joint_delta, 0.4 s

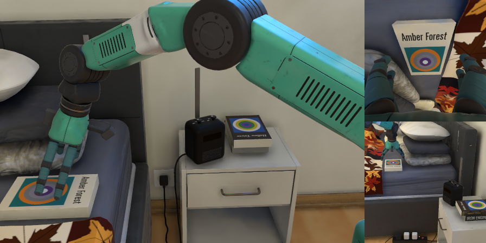R joints 33 59 56 14 49 -130, 687 -347 201, 34 0 -94, 1 100 0, 126, tips 18 -78 144, 18 78 144, -18 78 144, -18 -78 145. Torso joints 470. Camera 440 347 638, -3 -90 -43, -100 4 -1

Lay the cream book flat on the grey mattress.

R524396614510498469500t500500499i500500500m500500500r500499499
